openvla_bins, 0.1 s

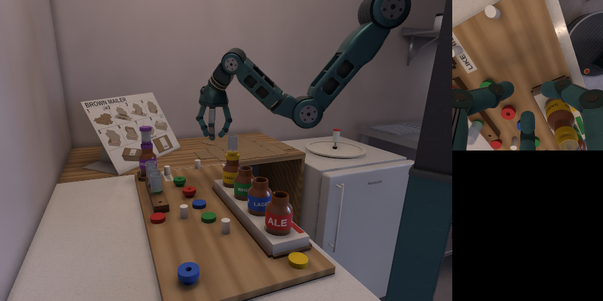R -42 -55 970, -3 96 29, 83 19 -53, 38, tips 0 -27 152, 23 13 152, -24 14 153. Base. Camera 1314, 0 -96 -28

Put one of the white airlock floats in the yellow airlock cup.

120 135 144 128 129 128 66 128 128 128 128 128 128 128 128 128 128 128 128
